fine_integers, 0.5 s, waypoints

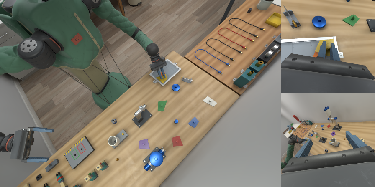R 389 -595 350, 87 36 -33, 28 -92 -27, 110. L 666 66 45, 57 -47 -68, -63 -77 0, 14. Base. Camera 829 -409 911, -27 31 -91, 90 43 -12
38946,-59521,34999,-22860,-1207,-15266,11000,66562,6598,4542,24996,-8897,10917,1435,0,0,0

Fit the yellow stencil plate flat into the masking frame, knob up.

38919,-59529,35006,-22869,-1214,-15268,11000,66587,6489,3643,24988,-8915,10911,32,-3,-18,-2
